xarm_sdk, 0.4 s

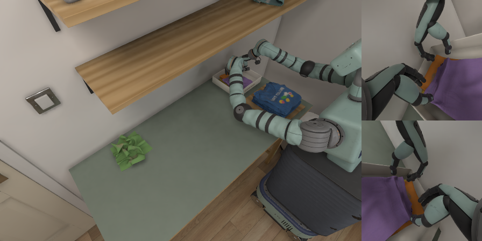R 716 -60 856, 5 5 -100, 90 44 6, 32, tips 13 17 104, 18 62 105, 4 62 105. L 717 35 856, 4 -5 -100, -86 50 -6, 30, tips 13 -18 105, 18 -60 106, 3 -61 105. Base. Camera 62 867 1720, 52 -34 -78, -62 -78 -7
right.set_servo_cartesian([716.2, -60.1, 856.0, 176.3, -1.5, 116.1])
right.set_gripper_position(340)
right.move_thumb(12.7, 17.1, 104.2)
right.move_index(17.9, 62.1, 104.8)
right.move_middle(3.6, 61.9, 105.0)
left.set_servo_cartesian([716.9, 35.4, 856.4, -176.4, -1.3, -120.2])
left.set_gripper_position(319)
left.move_thumb(13.0, -17.7, 104.6)
left.move_index(17.7, -60.5, 105.8)
left.move_middle(3.3, -60.6, 105.2)
base.move(0.0, 0.0, 0.0)

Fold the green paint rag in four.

right.set_servo_cartesian([715.0, -67.7, 875.4, 175.6, -1.7, 116.1])
right.set_gripper_position(343)
right.move_thumb(12.6, 17.2, 104.2)
right.move_index(18.1, 62.5, 105.3)
right.move_middle(3.8, 62.2, 104.9)
left.set_servo_cartesian([715.2, 43.3, 875.3, -175.5, -1.3, -120.3])
left.move_thumb(12.3, -17.8, 104.5)
left.move_index(17.7, -61.0, 105.3)
left.move_middle(3.2, -61.1, 105.3)
base.move(0.0, 0.1, 0.0)
